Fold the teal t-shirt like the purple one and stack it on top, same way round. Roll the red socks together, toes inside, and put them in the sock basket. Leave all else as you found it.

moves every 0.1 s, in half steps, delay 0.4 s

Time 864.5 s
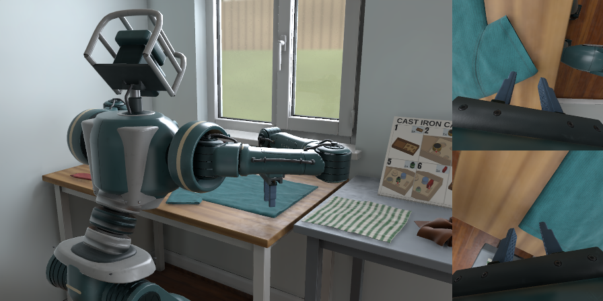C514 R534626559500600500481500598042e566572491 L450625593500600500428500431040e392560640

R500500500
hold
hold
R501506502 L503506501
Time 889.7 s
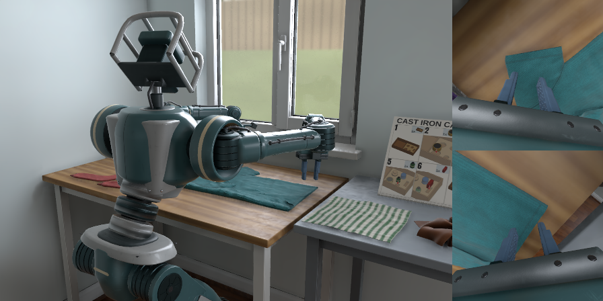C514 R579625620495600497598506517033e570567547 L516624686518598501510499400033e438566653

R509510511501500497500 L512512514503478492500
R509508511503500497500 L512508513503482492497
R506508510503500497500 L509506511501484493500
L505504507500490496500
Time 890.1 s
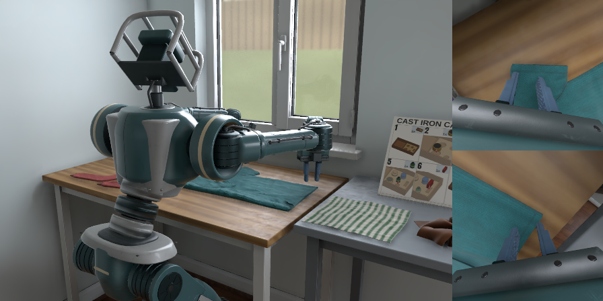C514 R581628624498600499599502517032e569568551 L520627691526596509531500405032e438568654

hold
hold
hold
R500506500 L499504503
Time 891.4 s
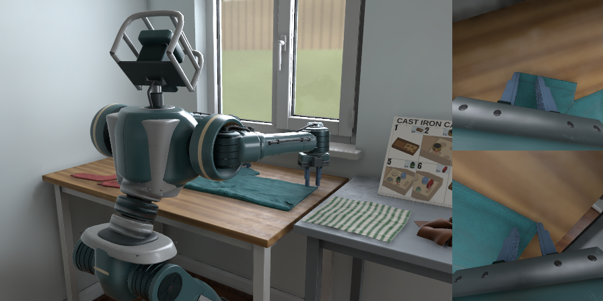C514 R583633626500600500599500517032e568571552 L521633694529595514542500409029e439571653

hold
hold
hold
hold
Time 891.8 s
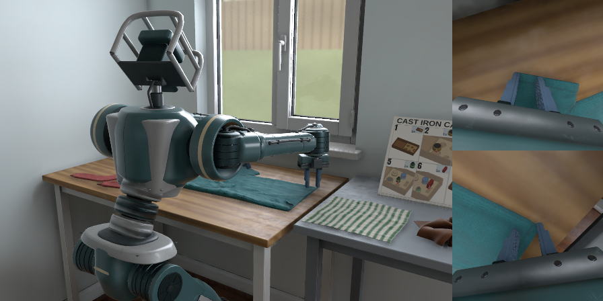C514 R583634626501600500599499516029e568572553 L521634694529595514542500409029e439572653

L500502500
R500504500 L501504502
R500506500 L503506501
R500508500 L502506499
R500508500 L502506499
R500508500 L503506501
L503508501500502500500
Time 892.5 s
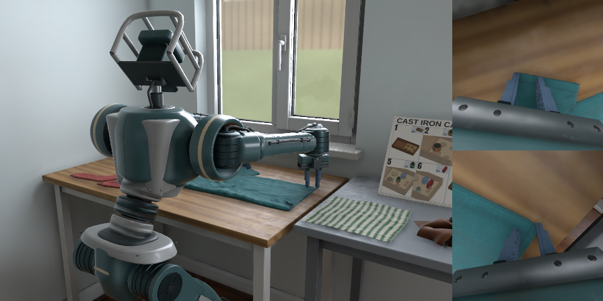C514 R583635626500600500599500516030e568572553 L521634694529595514542500409029e439572653

L503508501
R500508500498500501496 L503510501500500500496
R499510498
hold
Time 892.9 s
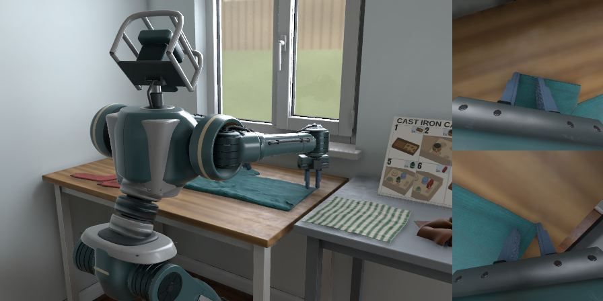C514 R583635626501600500599499516030e567572553 L522635694530595514542500409029e440573653

hold
R499508498
R497508499 L499508498
R497510499500500500496 L501510497500500500496
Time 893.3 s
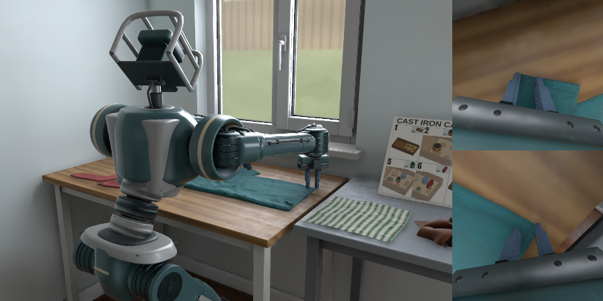C514 R583635626500600500599500516026e567572553 L522635694530594514541500409025e440573652

L501510497
R497510499
hold
R499508498
R497508499 L499510498
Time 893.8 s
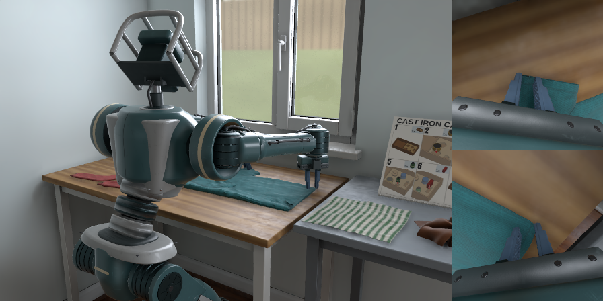C514 R582635626500600500599500516022e568572553 L522635694531594514541500409021e440573653

R497508499498500501496 L500510496499500503496
R497510499
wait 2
R497508499
L499510498
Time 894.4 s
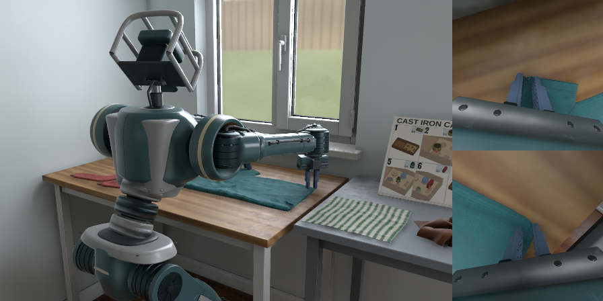C514 R582635626500600500599500516018e568572552 L523635694530594514541500409017e440573653

R497510499500500500496 L501510497498500501496
hold
R497510499
L499510498501500502500
hold
R497508499 L499510498
R497510499498500501496 L501510497498500501497
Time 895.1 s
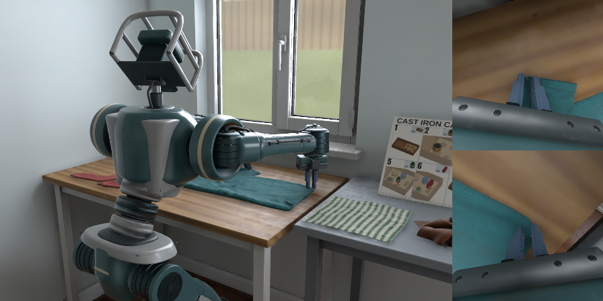C514 R581635625500600500599500516014e568572552 L523635693530594513542500409013e440573652

R497510499
L499510498
hold
L499512498
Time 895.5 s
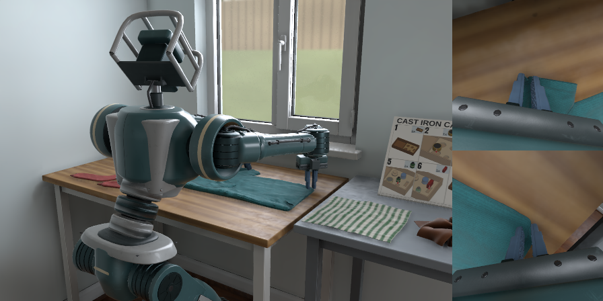C514 R581635625501600500599499516014e568572552 L523635693530594514542500409013e440573652

R497508499
hold
R500510500 L499510498
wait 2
L500512500
R500508500
hold
R500510500 L499510498
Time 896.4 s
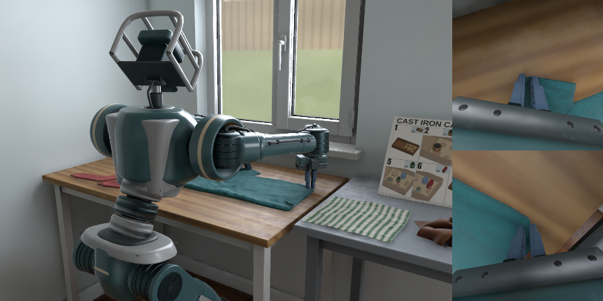C514 R581635625500600500599500516010e568572552 L523635693530594514542500409010e440573652

hold
hold
hold
L500512500
hold
R500508500 L500510500
hold
R500510500
hold
hold
hold
hold
hold
hold
hold
hold
hold
hold
R500508500
hold
R500510500
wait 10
R500508500
hold
R500510500
hold
hold
hold
L499510498
R497510499500500500497 L499510498501500502497
L501512497
R497508499
R497510499500500500504 L499510498
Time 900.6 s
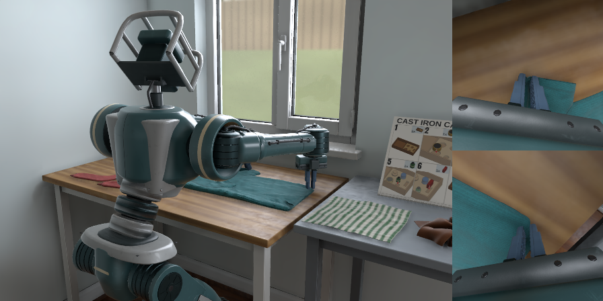C514 R581635625500600500599500516010e568572552 L523635693530594514541500409010e440573652

R497510499500500500495 L499510498498500501495
L501512497
R497508499
L499510498
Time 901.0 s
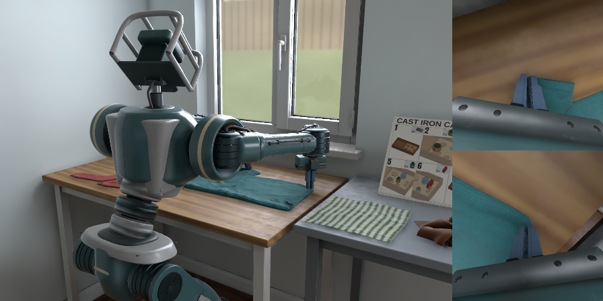C514 R580635625501600500599499516004e568572552 L523635692530594514541500409005e440573652

R500510500
hold
hold
R497510499 L501512497
hold
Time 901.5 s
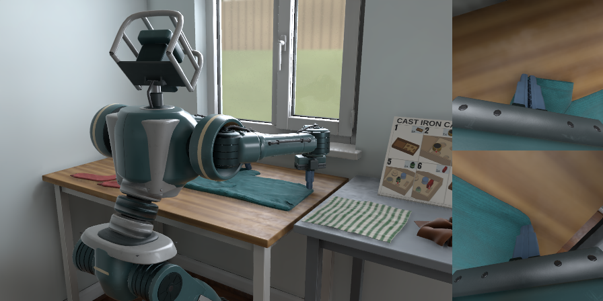C514 R580635625501600500599499516000e568572552 L523635692530594514542500409003e440573653

hold
hold
L499510498
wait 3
R499502498499498503500
R499496498
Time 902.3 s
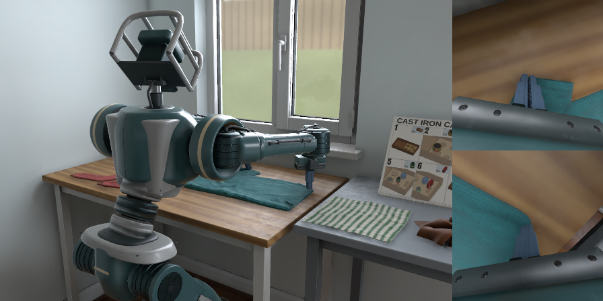C514 R580635625501600500599499516000e568572551 L524635692530594514542500409003e440573652

R500492500
R499488503499500503514
R501490502
R503492501500500500527
R504494500
R505494502500500500523
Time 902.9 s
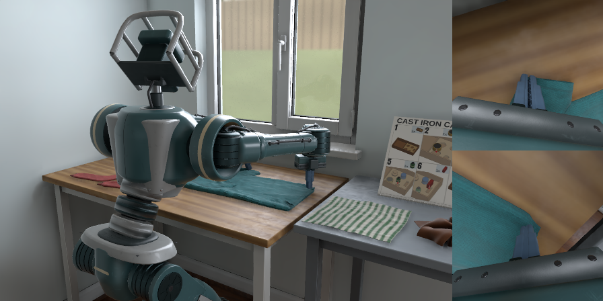C514 R579634625500600500599500517000e568571552 L524635692530594514542500409003e440573653

R507496501
R507498501
hold
R503500501
